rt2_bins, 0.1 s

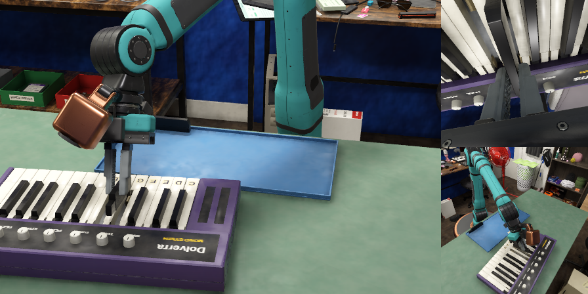R 773 -137 88, 47 12 -88, -24 97 0, 11. Camera 1556 345 660, -82 -31 -48, -35 94 -1

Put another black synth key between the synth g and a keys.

0 128 128 127 126 136 128 254
